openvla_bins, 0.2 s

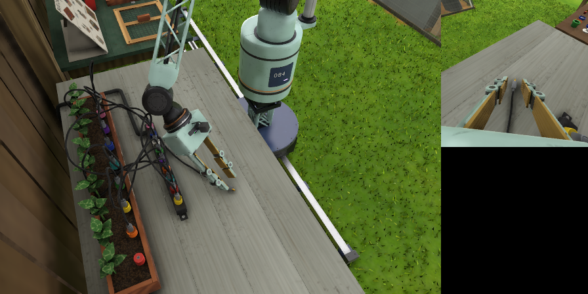R 14 101 1039, 56 72 41, -49 69 -54, 42. Camera 930, 0 -62 -79

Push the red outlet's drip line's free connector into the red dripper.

128 129 129 127 128 128 61
